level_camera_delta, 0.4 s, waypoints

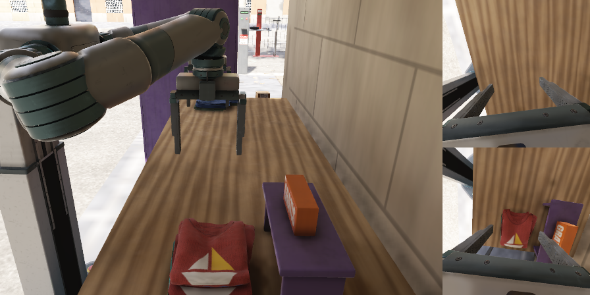R -27 296 709, 0 100 0, 100 0 -1, 127. L -46 321 1190, 0 100 0, 100 0 -1, 128. Base. Camera 593, 0 38 92, 100 -1 0

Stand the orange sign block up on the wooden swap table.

done
